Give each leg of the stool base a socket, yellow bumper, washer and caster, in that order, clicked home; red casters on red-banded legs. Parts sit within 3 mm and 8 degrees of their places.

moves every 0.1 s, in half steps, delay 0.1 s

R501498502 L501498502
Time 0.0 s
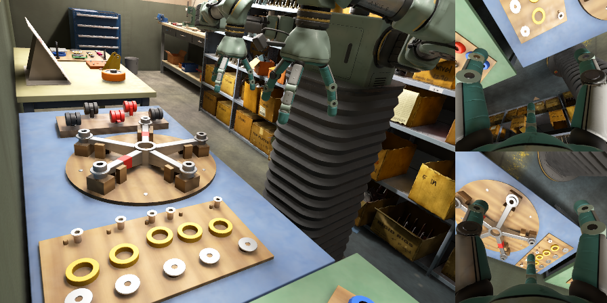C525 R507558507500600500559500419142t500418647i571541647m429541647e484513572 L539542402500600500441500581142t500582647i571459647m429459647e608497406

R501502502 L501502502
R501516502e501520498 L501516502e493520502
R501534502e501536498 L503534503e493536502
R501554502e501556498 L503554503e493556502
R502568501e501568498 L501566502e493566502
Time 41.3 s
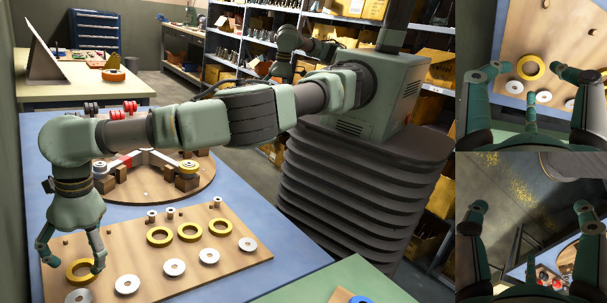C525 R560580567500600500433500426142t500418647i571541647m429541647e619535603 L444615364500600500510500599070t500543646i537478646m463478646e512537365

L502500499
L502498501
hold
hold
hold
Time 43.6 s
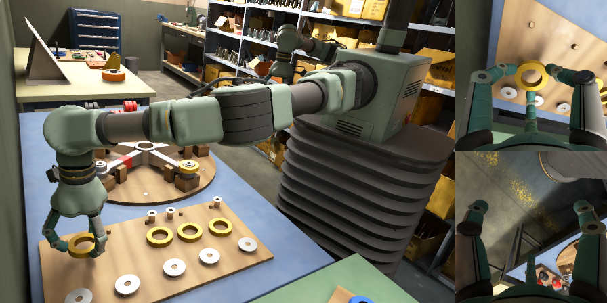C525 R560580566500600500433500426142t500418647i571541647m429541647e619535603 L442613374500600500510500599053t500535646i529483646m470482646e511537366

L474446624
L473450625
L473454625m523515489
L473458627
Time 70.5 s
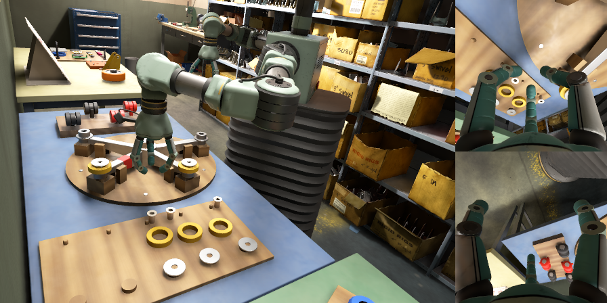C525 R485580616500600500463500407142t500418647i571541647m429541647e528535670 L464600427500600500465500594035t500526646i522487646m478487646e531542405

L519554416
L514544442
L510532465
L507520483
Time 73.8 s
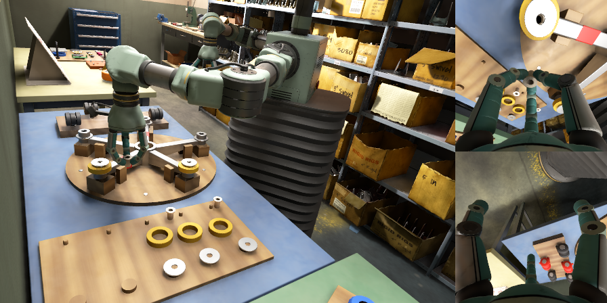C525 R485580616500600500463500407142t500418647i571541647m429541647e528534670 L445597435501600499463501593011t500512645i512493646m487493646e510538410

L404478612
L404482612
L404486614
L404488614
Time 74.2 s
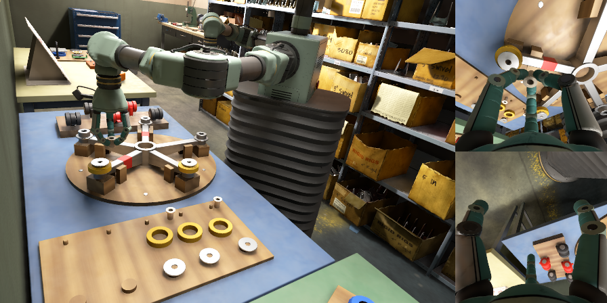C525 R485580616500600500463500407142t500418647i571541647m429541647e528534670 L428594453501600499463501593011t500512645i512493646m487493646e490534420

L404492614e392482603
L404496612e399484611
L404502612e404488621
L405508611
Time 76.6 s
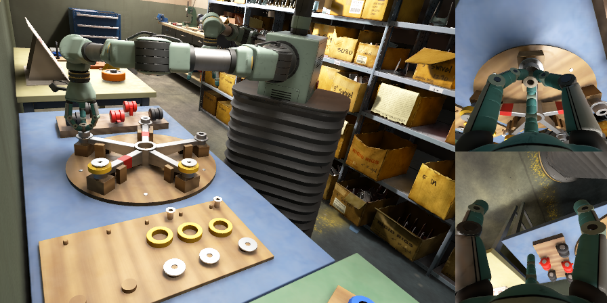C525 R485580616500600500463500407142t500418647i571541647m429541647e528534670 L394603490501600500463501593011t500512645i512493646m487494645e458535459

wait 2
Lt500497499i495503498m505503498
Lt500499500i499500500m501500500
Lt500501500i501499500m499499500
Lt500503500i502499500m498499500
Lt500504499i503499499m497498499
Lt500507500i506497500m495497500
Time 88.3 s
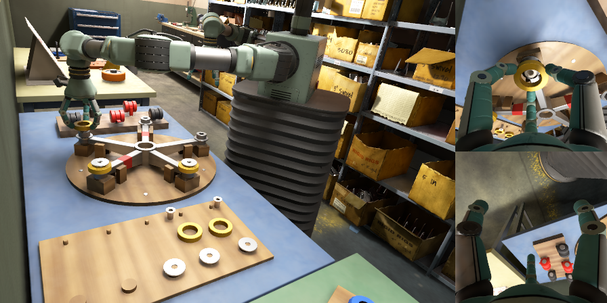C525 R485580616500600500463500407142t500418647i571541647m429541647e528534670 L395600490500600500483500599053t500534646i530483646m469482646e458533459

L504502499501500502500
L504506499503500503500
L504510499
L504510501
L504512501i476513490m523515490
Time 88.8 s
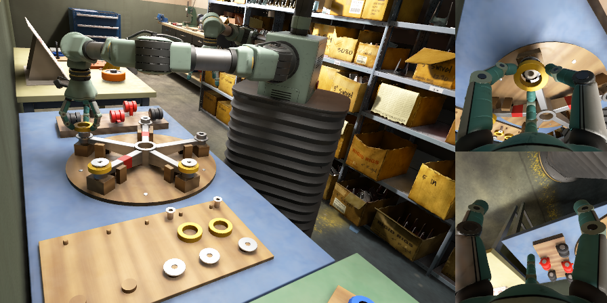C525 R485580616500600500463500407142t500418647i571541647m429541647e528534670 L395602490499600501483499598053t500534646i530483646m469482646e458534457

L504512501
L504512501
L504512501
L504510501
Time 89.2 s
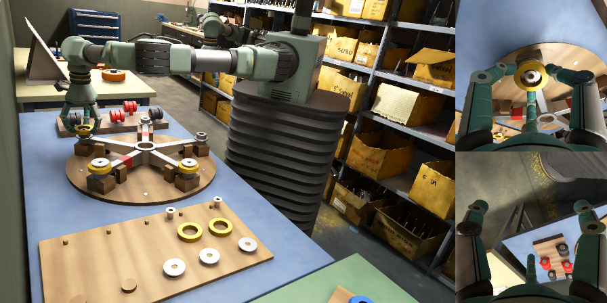C525 R485580616500600500463500407142t500418647i571541647m429541647e528534670 L395604490499600501483499599053t500534646i529483646m469483646e458536457

L504510501
L504508501
hold
hold
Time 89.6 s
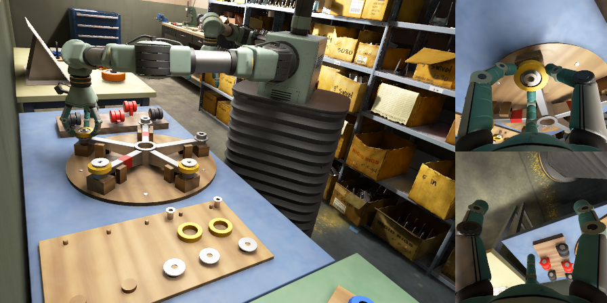C525 R485580616500600500463500407142t500418647i571541647m429541647e528534670 L395606490499600501483499599053t500534646i529483646m469483646e458537457

hold
Lt500482494i479512492m522513492
Lt500492498i490506497m510506497
Lt500501500i500500501m499500500
Lt500502500i501499500m499499500
Lt500503500i502499500m498499500
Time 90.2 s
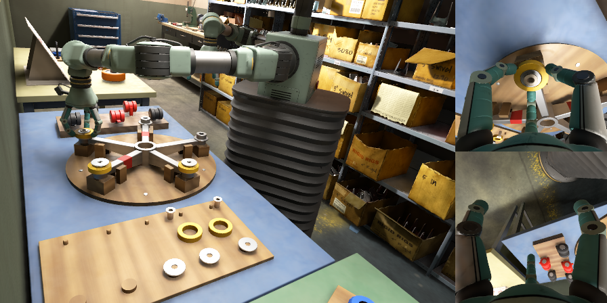C525 R485580616500600500463500407142t500418647i571541647m429541647e528534670 L395607490499600501483499599055t500535646i530482646m468482646e458537457

Lt500503500i503498499m497499500
Lt500505500i505497500m496498500
Li504498500m497498500
L502496501
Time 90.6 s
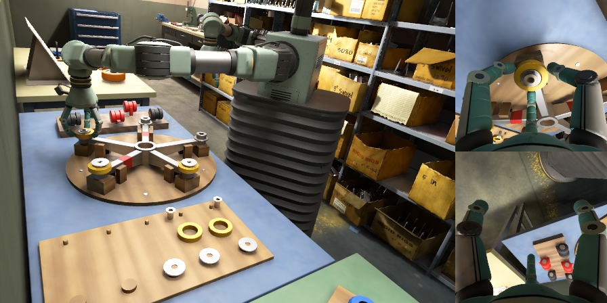C525 R485580616500600500463500407142t500418647i571541647m429541647e528534670 L395607490499600501483499599062t500539646i534480646m465481646e458537457

hold
hold
L504482501
L504460501t500499500i499501500m501500500
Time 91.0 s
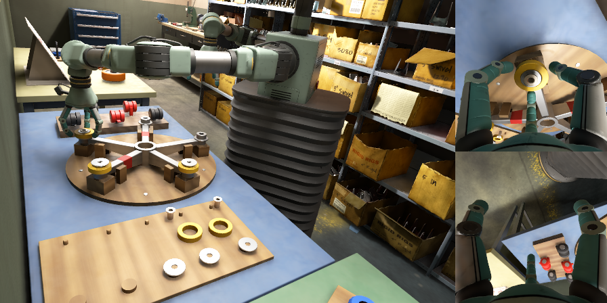C525 R485580616500600500463500407142t500418647i571541647m429541647e528534670 L395607490499600501483499599067t500542646i536479646m464480646e458537458

L516444486t500495500i496502500m504502500
L533438464
L556448433i497502500m504502500
L575460409t500497499i495503499m505502499
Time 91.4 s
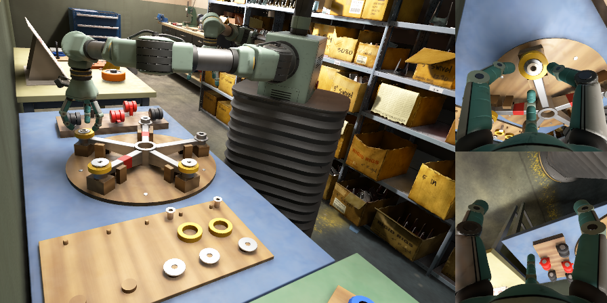C525 R485580616500600500463500407142t500418647i571541647m429541647e528534670 L397599487499600501483499599060t500538646i533481646m467481646e460534454

L588476392t500499500i499500500m500500501
L594486385t500496499i495503499m505503499
L595492383499500498500t500501501i501499501m499500501
L595496383t500501501
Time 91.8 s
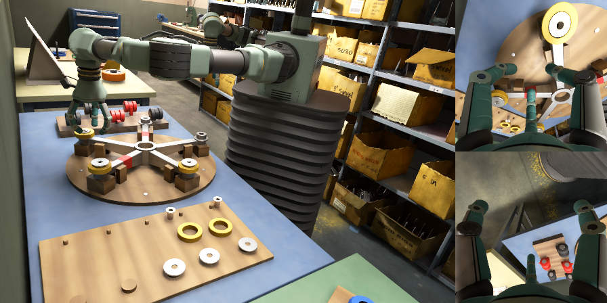C525 R485580616500600500463500407142t500418647i571541647m429541647e528534670 L409595472498600501483498599055t500535646i530482646m469482646e472531437

L595498383
L595502383
L597504384
L595506383
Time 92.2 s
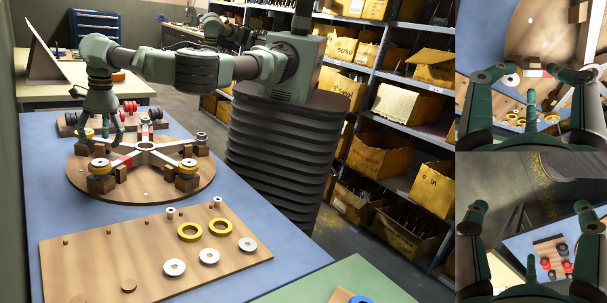C525 R485580616500600500463500407142t500418647i571541647m429541647e528535670 L426596450499600501483499599056t500536647i531482647m468482647e488534421

L595508383
L594510385
L594512385e606526461
L594512385e605526467
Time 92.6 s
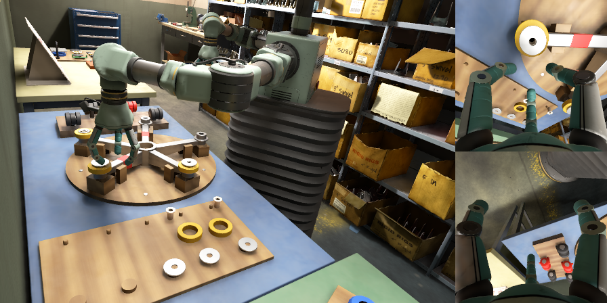C525 R485580616500600500463500407142t500418647i571541647m429541647e528535670 L441598431499600501483499599056t500536647i531482647m468482647e507537411

L594514385e601526474
L594516385
L595518383498500499500
L595520383
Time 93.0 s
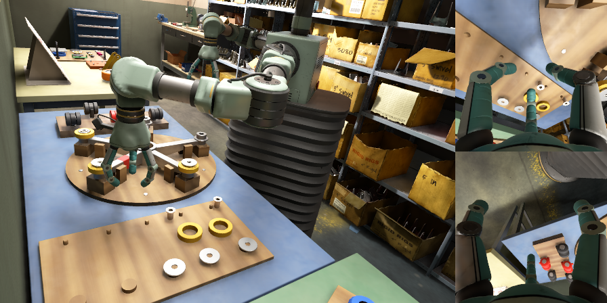C525 R485580616500600500463500407142t500418647i571541647m429541647e528535670 L456600412499600501483499599056t500536647i531482647m468482647e524542406

L594522385e583510494
L592524385e571510497
L592530386e566510500
L592534386e554506500
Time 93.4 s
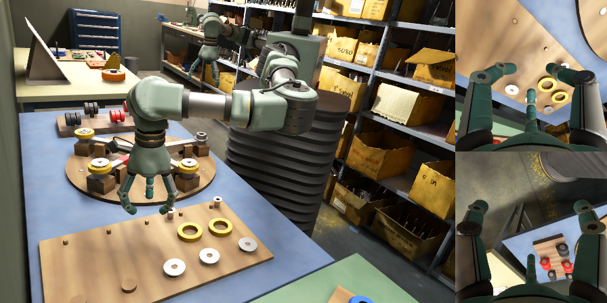C525 R485580616500600500463500407142t500418647i571541647m429541647e528535670 L470605393500600501483499599056t500536647i531482647m468482647e539543405

L585538395e541508501
L576538407e529512502
L559538431e518516503
L540532453e506516502
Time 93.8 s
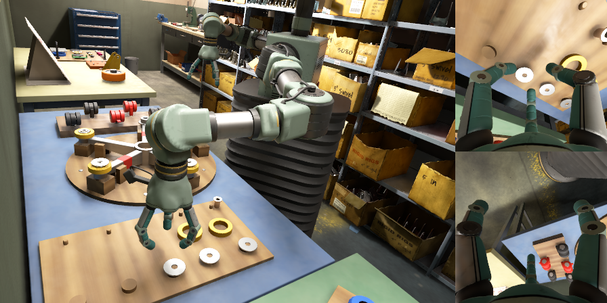C525 R485580616500600500463500407142t500418647i571541647m429541647e528535670 L484611376500600501483499599056t500536647i531482647m468482647e547544405

L523524475e503516503
L511516489
L505508495
hold
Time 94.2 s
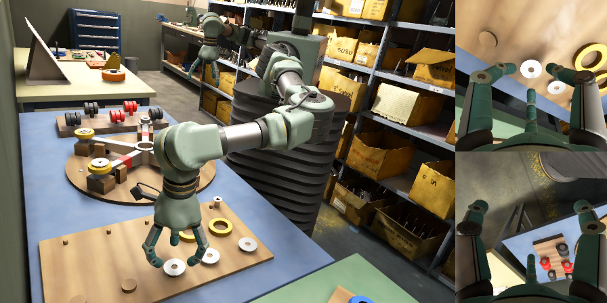C525 R485580616500600500463500407142t500418647i571541647m429541647e528534670 L488616371500600500483500599056t500536647i531482647m468482647e549547405

L502500501
hold
hold
hold
L503506503
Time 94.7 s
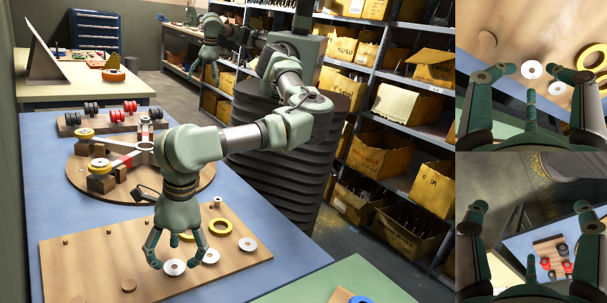C525 R485580616500600500463500407142t500418647i571541647m429541647e528534670 L488616371500600500483500599056t500536647i531482647m468482647e549547405

L505518504
L505528504
L506532502t500495500i496503500m504502500
L504528501t500494500i495503500m505502500
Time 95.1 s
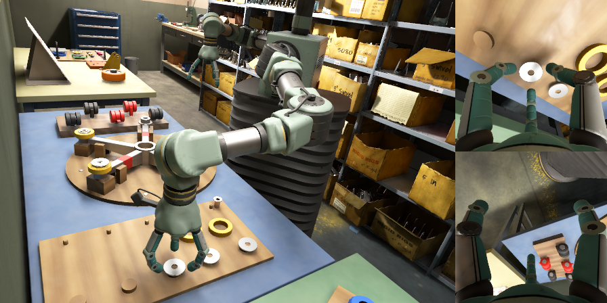C525 R485580616500600500463500407142t500418647i571541647m429541647e528534670 L488620372500600500483500599056t500536647i531482647m468482647e549548405

L504522501t500494500m505502500
L502512501t500494500i495503500m505503500
Lt500494500i495503500m505503500
Lt500497500i498501500m505503500
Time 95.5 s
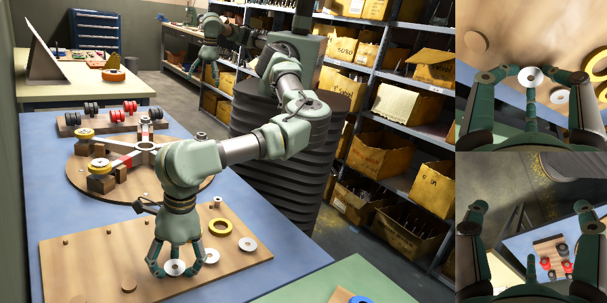C525 R485580616500600500463500407142t500418647i571541647m429541647e528534670 L488624371500600500483500599043t500529647i526485647m474485647e548550406

Lt500496498i495503498m505503498
Lt500492496i489506495m510506495
Lt500488495i484509493m514508493
L502494501t500489496i485508494
L501488502
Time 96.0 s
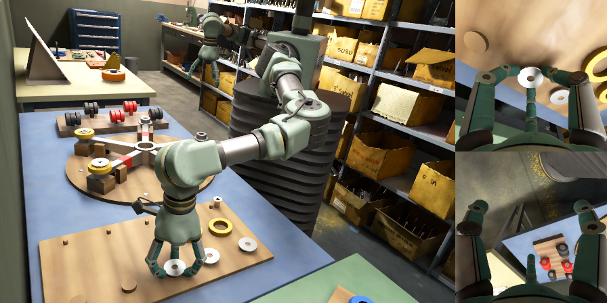C525 R485580616500600500463500407142t500418647i571541647m429541647e528534670 L488624371500600500483500599040t500527646i525486646m475486646e548551406

L495476511
L485462525
L463450550e488486497
L444442576e478484496
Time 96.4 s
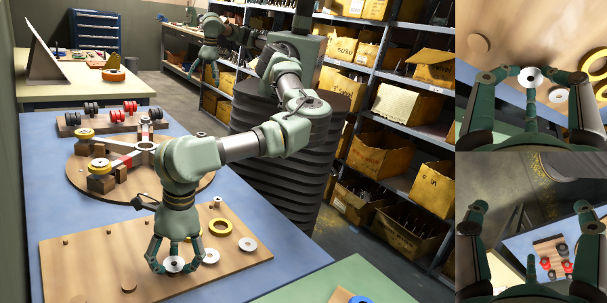C525 R485580616500600500463500407142t500418647i571541647m429541647e528534670 L487621373500600500483500599040t500527646i525486646m475486646e548549406

L428442596e462488496
L420446608
L414450613
L414454615e432486500
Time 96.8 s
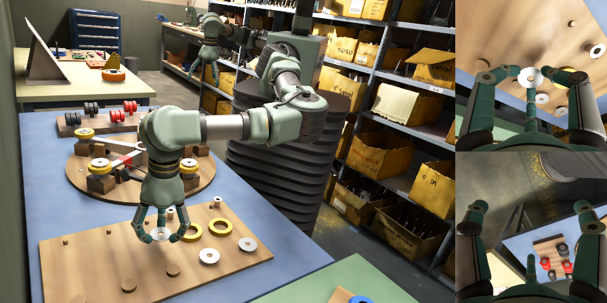C525 R485580616500600500463500407142t500418647i571541647m429541647e528535670 L476612386500600500483500599040t500527646i525486646m475486646e544547405

L414456615e420490503
L414458615
L414458615
L414460615
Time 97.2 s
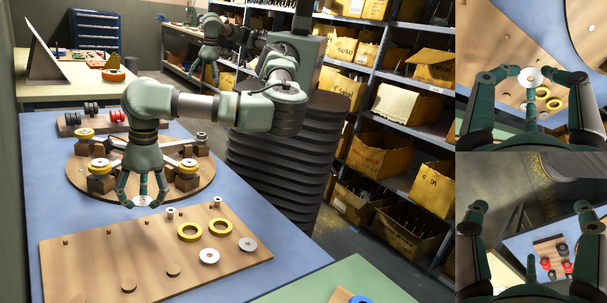C525 R485580616500600500463500407142t500418647i571541647m429541647e528534670 L462606405500600500483500599040t500527646i525486646m475486646e533544405

L413462617
L413464617
L411466617500500500500
L411466617
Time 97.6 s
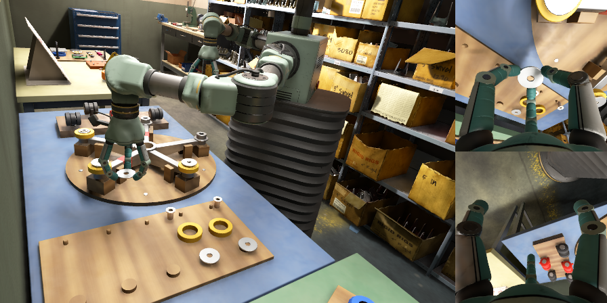C525 R485580616500600500463500407142t500418647i571541647m429541647e528534670 L447600423500600500483500599040t500527646i525486646m475486646e516540408

L411468617m514506495
L413470619
L413474619e385466570
L411474618e384462580
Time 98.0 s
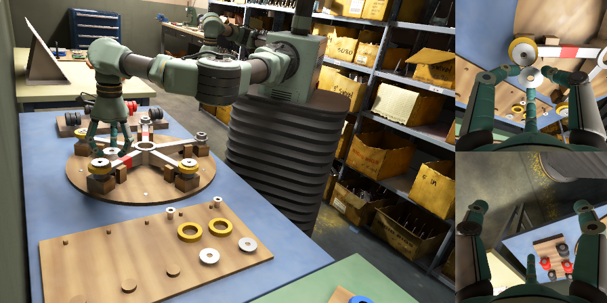C525 R485580616500600500463500407142t500418647i571541647m429541647e528534670 L432595442500600500483500599040t500527646i525486646m476485646e498535415

L411476618e388464587
L411480617
L411484618
L411490618
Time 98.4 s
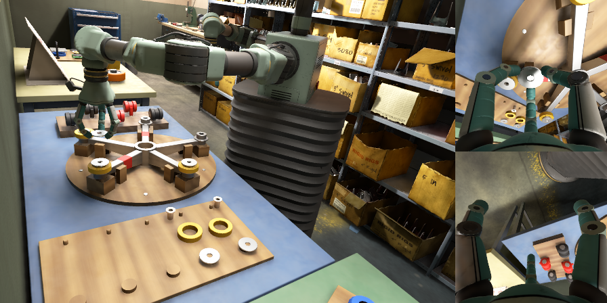C525 R485580616500600500463500407142t500418647i571541647m429541647e528535670 L417592462500600500483500599040t500527646i525486646m476485646e480530428

L411498618
L416510616
L429526599
L446538576
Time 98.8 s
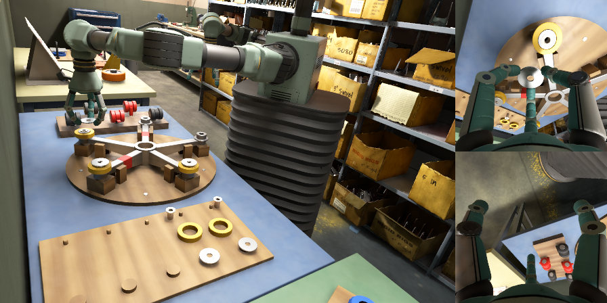C525 R485580616500600500463500407142t500418647i571541647m429541647e528535670 L402592481501600500483500598040t500527646i525486646m476485646e464528447

L469540545
L486532521
L498520506
hold
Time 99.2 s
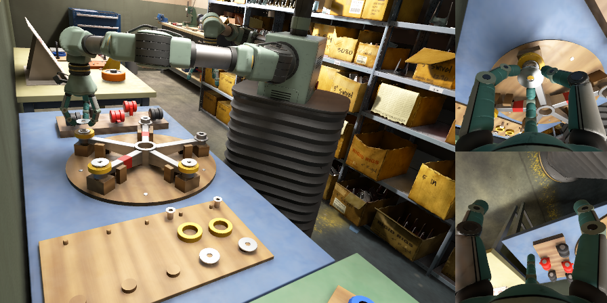C525 R485580616500600500463500407142t500418647i571541647m429541647e528535670 L395598491500600500483500599040t500527646i525486646m476485646e458531459

hold
hold
hold
L504508501501500502500
L504518501501500504500
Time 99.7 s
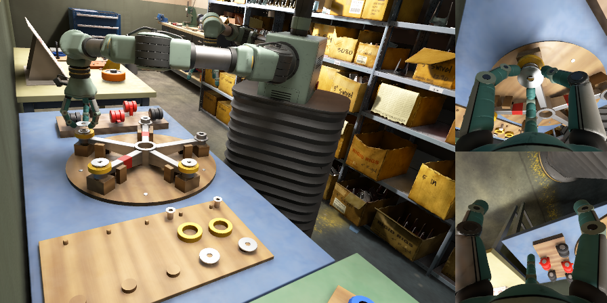C525 R485580616500600500463500407142t500418647i571541647m429541647e528535670 L395600491500600500483500599040t500527646i525486646m476485646e458532459

L504522501501500504500
L504518501t500492498i488505496m510506497
Lt500497499i496502499m504502499
Lt500501500i501500500m499500500
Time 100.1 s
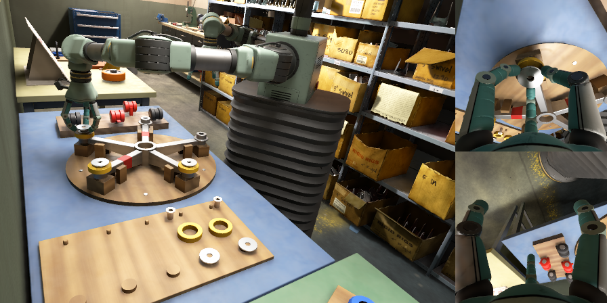C525 R485580616500600500463500407142t500418647i571541647m429541647e528535670 L395603491498600500483499599040t500527646i525486646m475485646e458534458

Lt500502500i502499500m499499500
Lt500503500i503499500m497498500
Lt500503500i503498500m497498500
Lm497498500
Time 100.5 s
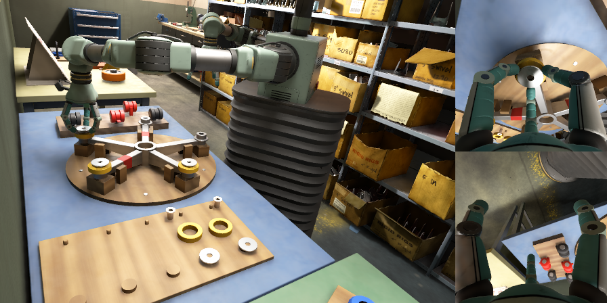C525 R485580616500600500463500407142t500418647i571541647m429541647e528535670 L395604491498600500483499599045t500530647i527484647m474485646e458534458

Lm497498500
Lm497498501
hold
L504494501t500501500
L504482501t500502500m500501500
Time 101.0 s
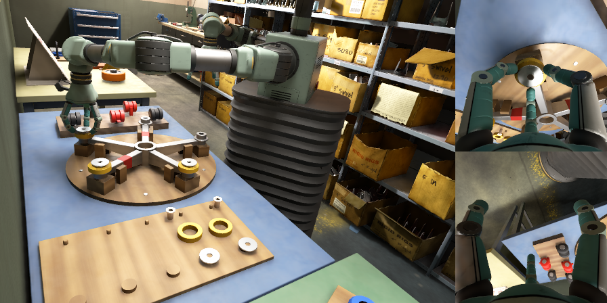C525 R485580616500600500463500407142t500418647i571541647m429541647e528535670 L395604491498600500483499599051t500532647i530483647m471483647e458535458

L502464501m500501500
L502438501
L504418501
L504402501
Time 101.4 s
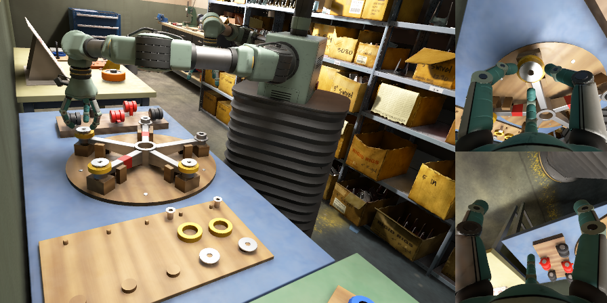C525 R485580616500600500463500407142t500418647i571541647m429541647e528535670 L395598491498600500483499599052t500534647i530483647m470483647e458532457

L504400501
L504412501
L503430503
L504456501
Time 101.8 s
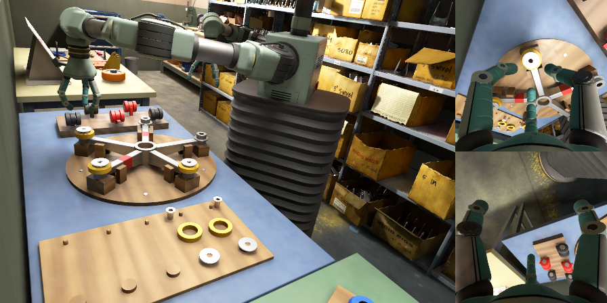C525 R485580616500600500463500407142t500418647i571541647m429541647e528535670 L395584491498600501483499599052t500534647i530483647m470483647e459524457

hold
hold
hold
hold
B500500503
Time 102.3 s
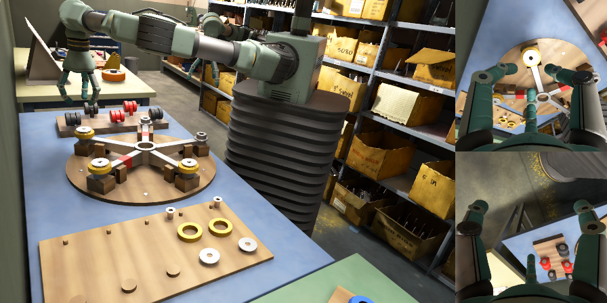C525 R485580616500600500463500407142t500418647i571541647m429541647e528535670 L395580491498600500483499599052t500534647i530483647m470483647e459522458

B501499510
B502497522
B503495535
B504493547
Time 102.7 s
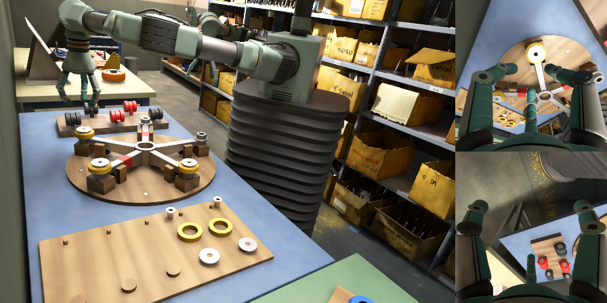C525 R482580613500600500466500406142t500418647i571541647m429541647e524535670 L397580484498600500479499598052t500534647i530483647m470483647e461522456

B505492556
B505491565
B506491573
L504496501 B507490579
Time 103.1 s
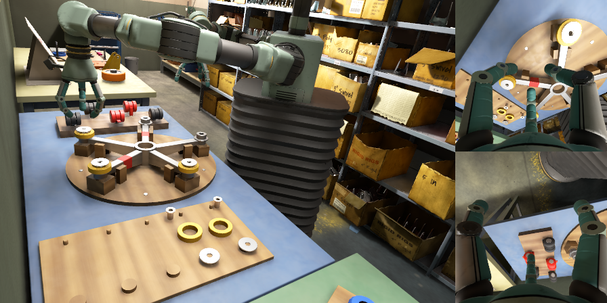C525 R473580604500600500480500402142t500418647i571541647m429541647e505535665 L406580464498600500466499594052t500534647i530483647m470483647e475522444

B507489582
B507489584
B507489584
B507489582
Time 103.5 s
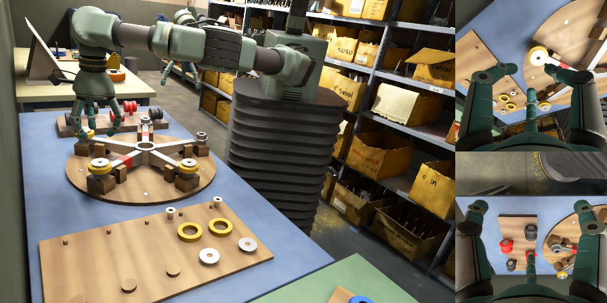C525 R459580582500600500505500400142t500418647i571541647m429541647e478535651 L430580430498600500443499582052t500534647i530483647m470483647e499522429

B507490578
B507491573
B506492565
B504492556
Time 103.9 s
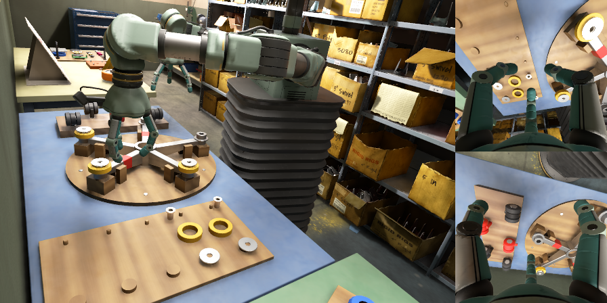C525 R452580562500600500527500404142t500418647i571541647m429541647e455535633 L456580407498600499426499568052t500534647i530483647m470483647e525522421

B504494546
B503495535
B502497523
B500498511
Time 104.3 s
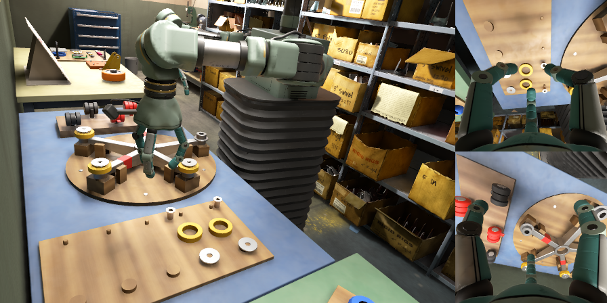C525 R450580550500600500538500408142t500418647i571541647m429541647e443535619 L473580397498600499419499558052t500534647i530483647m470483647e541522419

hold
hold
hold
hold
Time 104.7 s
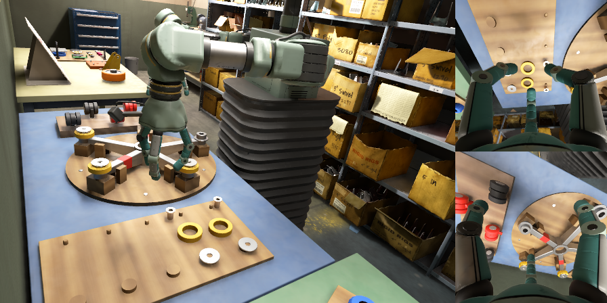C525 R450580549500600500539500408142t500418647i571541647m429541647e442535617 L475580396498600499418499557052t500534647i530483647m470483647e543522419

hold
R498496520500502500500 L504512514500506500500t500495500i495503500m505502500
R497492541500506500500 L507532527500516500500
R495484571500512500500 L512562545501528498500t500495500i495503500m505503500
R492478595500516500500 L515586556501538498500t500499499i498501499m502501499
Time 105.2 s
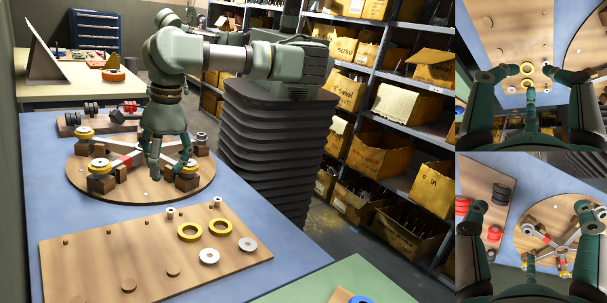C525 R449580552500600500538500407142t500418647i571541647m429541647e442534620 L475583398498600499421499561043t500529647i526485647m474485647e544523418

R489472615500518500500 L516604563501544498500t500495499i494503498m506504498
R488470625500518500500 L515612564502546499500t500498500i498501500m502501500
R486470631500520500500 L513606558502542499500t500498500i496502499m504502499
R486472631500520500500 L512590547502536499500t500500501i501500501m499500501
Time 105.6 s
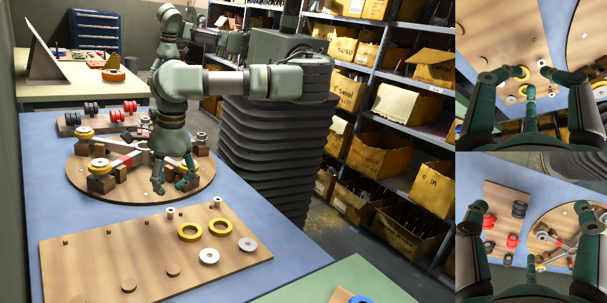C525 R447576570500600500528500404142t500418647i571541647m429541647e447533636 L477600408500600500438500578035t500526646i522487646m478487646e547530417

R486474631500520500500 L509566534t500497499i496502499m504502499
R486478631500520500500 L507544521500512500500t500500501i501499501m499499501
R489488622500520500500 L505526512
R491500607500518500500 L503514505t500501501m498499501
